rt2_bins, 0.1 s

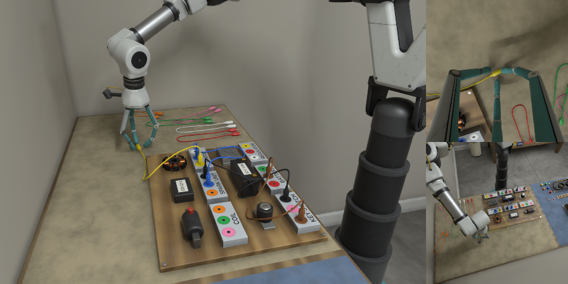R 497 -533 8, -1 -15 -99, -89 -45 7, 28, tips 0 -22 200, 15 8 200, -19 12 199. Base. Camera 785 384 474, -48 -76 -44, -85 53 0

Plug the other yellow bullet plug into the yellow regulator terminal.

0 128 127 127 128 128 128 214 128 128 128 128 128 128 128 128 128 128 128 128
